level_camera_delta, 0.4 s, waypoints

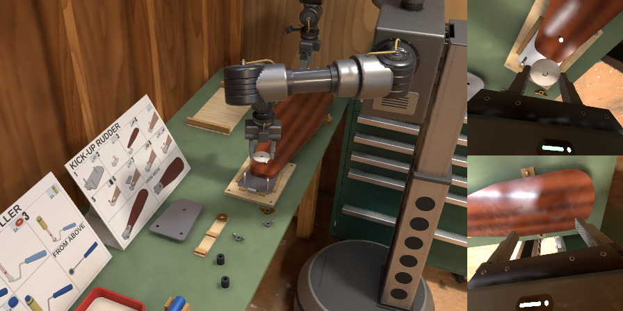R 282 921 1832, 0 100 0, 33 0 95, 110. L 95 1001 1371, 0 100 0, 100 0 -1, 54. Base. Camera 1124, 0 59 81, 100 0 0

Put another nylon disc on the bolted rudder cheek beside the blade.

R500499501500500501500 L520499534500500499490 B499500500
